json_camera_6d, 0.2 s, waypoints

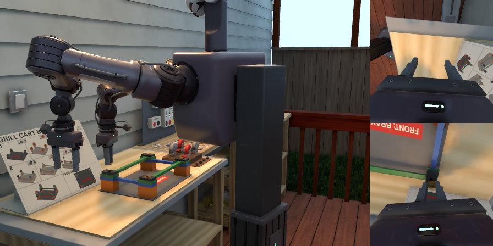R -309 155 1574, 1 98 18, -19 17 -97, 21. L -392 145 1285, 1 98 18, -90 -7 44, 70. Base. Camera 564, 0 -98 -18
{"right": {"position": [-0.309, 0.155, 1.574], "rotation": [0.981, 0.029, -0.189, -0.191, 0.175, -0.966], "gripper": 0.021}, "left": {"position": [-0.392, 0.145, 1.285], "rotation": [-0.446, 0.164, -0.880, -0.895, -0.072, 0.440], "gripper": 0.070}, "base": [0.000, 0.000, 0.000]}

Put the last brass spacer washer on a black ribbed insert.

{"right": {"position": [-0.309, 0.180, 1.579], "rotation": [0.981, 0.030, -0.190, -0.193, 0.178, -0.965], "gripper": 0.017}, "left": {"position": [-0.392, 0.145, 1.286], "rotation": [-0.437, 0.163, -0.885, -0.900, -0.078, 0.430], "gripper": 0.070}, "base": [0.000, 0.000, 0.000]}
